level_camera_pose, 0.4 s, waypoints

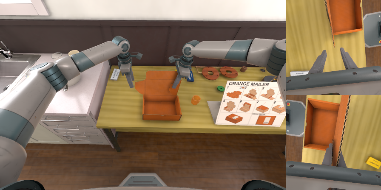R 201 603 548, -15 99 -4, 1 4 100, 9. L -71 591 564, 14 99 -3, -2 -2 -100, 52. Base. Head 0 52. Camera 1585, 0 79 61, 100 0 0
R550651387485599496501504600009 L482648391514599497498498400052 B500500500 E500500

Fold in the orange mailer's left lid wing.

R550654387486599496501505600000 L484651408514599496498497400055
